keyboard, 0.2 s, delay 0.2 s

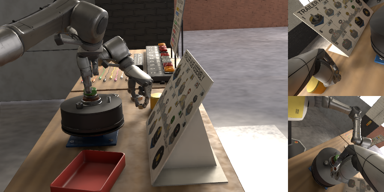R -182 291 1033, 1 100 -1, -25 1 97, 6, tips 16 35 133, 17 66 135, 7 49 67, -11 46 60. L -31 438 1291, -1 100 0, -88 -1 48, 4, tips 16 -37 133, 17 -67 135, 7 -48 68, -11 -47 60. Base. Camera 487, -1 30 95, 100 4 0

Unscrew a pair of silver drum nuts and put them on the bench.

R> a18 f42 s27 e13 x6 thumb 0 2 -1 index 0 -2 -1 L> f7 x4 thumb -1 12 5 index -1 -11 5
